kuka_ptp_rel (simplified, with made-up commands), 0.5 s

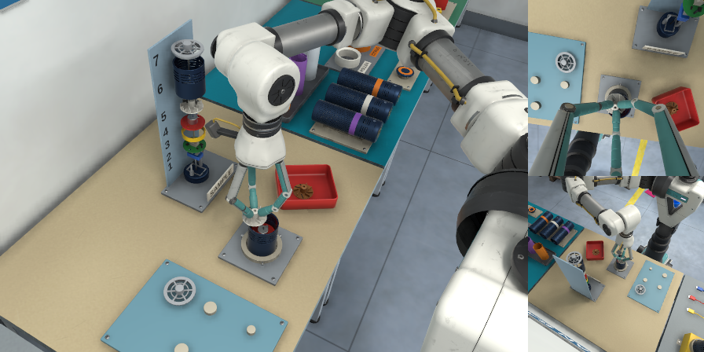R joints 104 38 -88 114 -83 93 -2, 435 -62 127, 1 0 -100, -19 -98 0, 9, tips 0 -12 199, 9 5 198, -9 6 199. Torso joints 249. Camera 121 382 785, 39 -57 -72, -79 -61 6

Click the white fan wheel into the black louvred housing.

PTP_REL {A1 -0.81, A2 0.54, A3 -0.31, A4 0.95, A5 -0.90, A6 -0.47, A7 0.35}
GRIP(0.0)
SET_thumb({thumb_x 0.0, thumb_y -1.0, thumb_z 0.5})
SET_index({index_x 0.9, index_y 0.5, index_z 0.5})
SET_middle({middle_x -1.0, middle_y 0.5, middle_z 0.6})
